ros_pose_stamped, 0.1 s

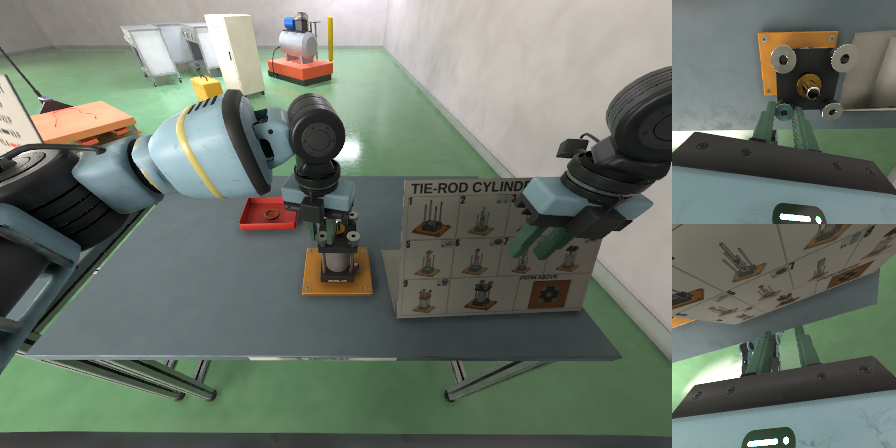R 417 -310 220, 1 1 -100, -9 -100 -1, 30. L 487 29 176, 0 0 -100, -24 -97 0, 25. Base. Head 0 45. Camera 191 0 503, 71 0 -71, 0 -100 0
right_pose: {position: {x: 0.4170, y: -0.3096, z: 0.2199}, orientation: {x: -0.999, y: 0.044, z: -0.002, w: 0.003}}
right_gripper: {position: 0.0301}
left_pose: {position: {x: 0.4870, y: 0.0291, z: 0.1757}, orientation: {x: 0.993, y: -0.120, z: 0.000, w: 0.001}}
left_gripper: {position: 0.0245}
base: {forward: 0.0000, left: 0.0000, turn_left: 0.000}
head: {pan: 0.005, tilt: 0.786}

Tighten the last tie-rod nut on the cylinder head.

right_pose: {position: {x: 0.4172, y: -0.3094, z: 0.2201}, orientation: {x: -0.999, y: 0.045, z: -0.003, w: 0.003}}
left_pose: {position: {x: 0.4869, y: 0.0300, z: 0.1757}, orientation: {x: 0.992, y: -0.128, z: 0.000, w: 0.001}}
left_gripper: {position: 0.0355}
base: {forward: 0.0001, left: -0.0001, turn_left: 0.000}
